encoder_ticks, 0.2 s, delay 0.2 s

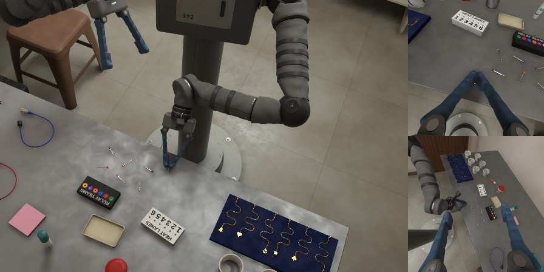R joints 73 57 -25 143 -126 120 -25, 391 -176 392, 54 42 -73, 81 -50 31, 124. L joints 70 15 -106 117 55 -110 -41, 484 -34 19, 69 -8 -72, -12 -99 0, 0. Camera 1210 86 1320, -55 -2 -84, -15 99 8
2882,2692,1762,3672,617,3408,1762,124,2843,2220,845,3375,2671,801,1578,0

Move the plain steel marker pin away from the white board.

2884,2692,1760,3672,617,3409,1762,124,2825,2248,791,3453,2574,785,1588,0
